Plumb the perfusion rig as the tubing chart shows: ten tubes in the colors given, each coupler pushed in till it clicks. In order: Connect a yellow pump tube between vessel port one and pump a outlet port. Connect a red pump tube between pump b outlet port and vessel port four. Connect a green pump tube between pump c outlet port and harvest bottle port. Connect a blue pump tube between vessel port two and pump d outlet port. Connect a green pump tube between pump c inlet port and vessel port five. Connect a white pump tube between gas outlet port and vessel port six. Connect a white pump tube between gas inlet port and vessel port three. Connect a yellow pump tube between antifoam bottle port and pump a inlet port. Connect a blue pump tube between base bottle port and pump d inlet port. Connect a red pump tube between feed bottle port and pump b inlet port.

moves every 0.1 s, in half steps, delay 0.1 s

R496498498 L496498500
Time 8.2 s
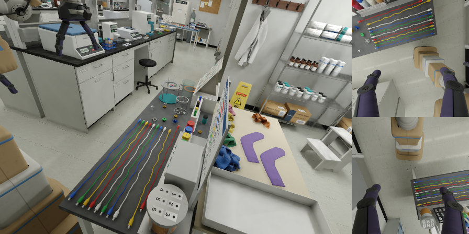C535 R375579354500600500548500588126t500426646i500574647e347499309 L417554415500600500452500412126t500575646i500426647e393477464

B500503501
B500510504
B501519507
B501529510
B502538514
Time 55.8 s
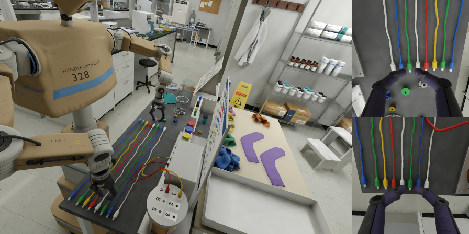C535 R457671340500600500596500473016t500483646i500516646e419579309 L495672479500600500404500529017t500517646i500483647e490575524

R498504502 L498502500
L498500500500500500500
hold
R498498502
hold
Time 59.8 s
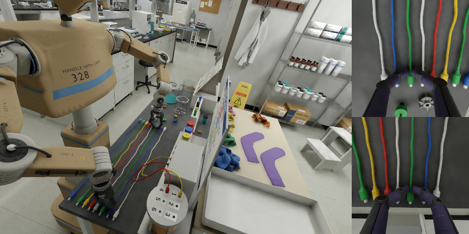C535 R456686340500600500596500471001t500492645i500510646e419587312 L495686477500600500403500524001t500509645i500492646e489583521

R515430524498474494500t500508497i500487495 L509430476476486493500t500493497i500511495
R525416535496460490500t500504498i500492497 L517416466464478491500t500496498i500507497
R537410545496450488500e540442509 L525410459454474489500
R547410551496446488500e550432517 L531408451450472487500
R555418555496446488500t500506497i500491496e553432527 L537412445448470487500
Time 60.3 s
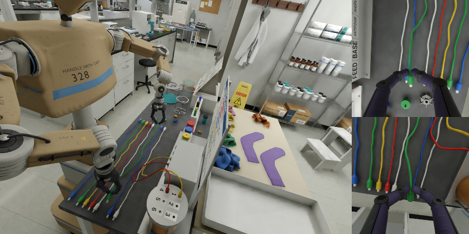C535 R463666348509600499600491502002t500491646i500510646e426574313 L500666468510596473401512505002t500510646i500491646e483575538

R559430559496446486500t500507497i500489496e553440537 L539418439448470487500
R569446565496444486500t500508497i500488495e551456543 L541422435448470487500
R573466568496446486500e551478555 L543430433450470487500
R576490572496446486500t500510496i500486494e547498559 L548436427450470487500t500493497i500510496
R577512570496446486500e541520561 L550444423448470485500
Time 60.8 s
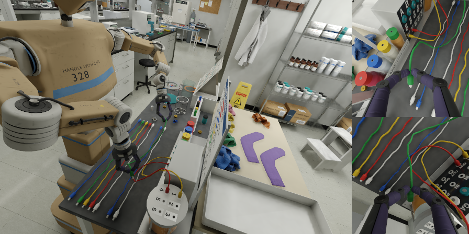C535 R483653367522598503582480554001t500491646i500510646e439565325 L513644449535570438407518468002t500510645i500491646e478577545

R573536566496446486500t500505498i500492497e533532559 L552454419448470485500t500491497i500512495
R565552557496448484500 L554464419450470485500t500490496i500513494
R557562549498450484500 L554480419452472487500i500515493
R547568539498454486500 L550496423456474487500t500489495i500516492e500582424
R537566531498460488500t500507497i500489496 L543514433462476487500t500488495i500517492e494580416
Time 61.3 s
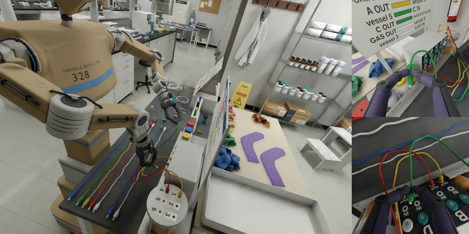C535 R500665381529595511550475583002t500491646i500510646e446574340 L527636430556539427419509442001t500509646i500491646e478594533

R528556523498468490500t500508497i500488495 L533526447468480489500t500488494i500519491
R520546514498476492500t500509496i500487494 L521532460476486491500t500487494i500520490
R514538510500484494500t500506498i500492497 L513532472484490494500t500486493i500521489
R506526506500492496500 L504526482
R502518504 L502518490
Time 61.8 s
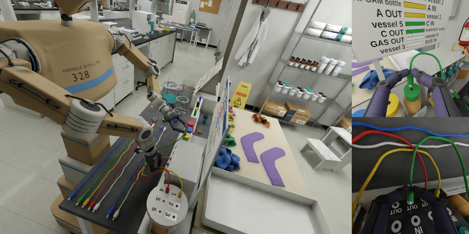C535 R507678387531593517527474593002t500491646i500510647e447582348 L536642419568518429428500431000t500509646i500492646e474607518

R500510502 L500510494
R500504500 L498506496500498500500t500490496i500515493
Lt500494498i500509497
Lt500496498i500508497
hold
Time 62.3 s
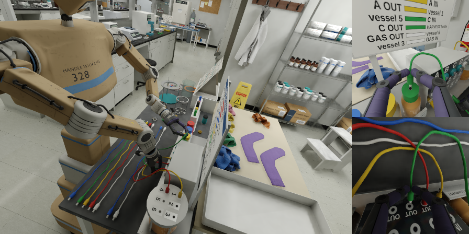C535 R507680387532593517526474593002t500491646i500510647e446583350 L536645418569518430429500430001t500509646i500491647e473608516

hold
hold
hold
R496496498
hold
hold
